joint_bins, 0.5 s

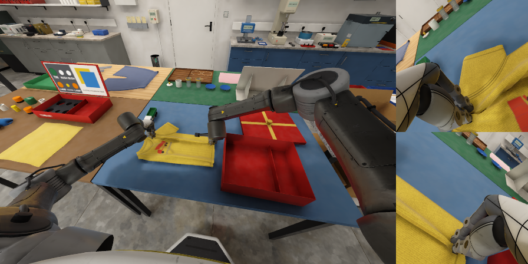R joints 92 25 -109 85 -127 53 -79, 644 10 21, 0 0 -100, 100 0 0, 0, tips 17 43 136, 26 53 135, 7 55 135, -11 52 131. L joints 20 52 -30 106 31 -65 42, 642 377 19, 0 0 -100, -100 0 0, 0, tips 17 -40 135, 27 -53 135, 6 -56 135, -11 -51 132. Torso joints 746. Base. Head 9 46. Camera 136 14 626, 69 10 -72, 15 -99 0

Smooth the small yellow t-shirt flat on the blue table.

138 136 131 144 134 135 129 1 128 128 128 128 128 128 128 128 128 128 128 128 128 137 135 144 135 115 133 0 128 128 128 128 128 128 128 128 128 128 128 128 128 128 128 128 128 128
